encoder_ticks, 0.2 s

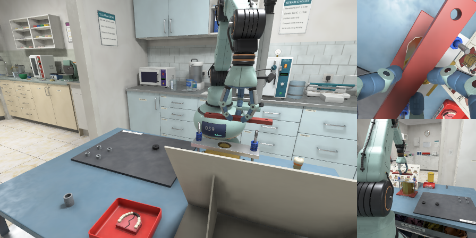R joints -18 26 84 -2 64 18, 519 169 1090, 1 0 -100, 100 2 1, 30, tips 0 -27 147, 19 11 146, -18 11 146. Torso joints 309. Base. Camera 1071 222 1262, -86 -39 -32, -41 91 0
1840,2348,3005,2025,2775,2250,30,0,-27,147,19,11,146,-18,11,146,309,0,0,2048

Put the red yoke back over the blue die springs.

1841,2350,2992,2024,2785,2250,15,0,-18,144,17,5,144,-17,5,144,309,0,0,2048
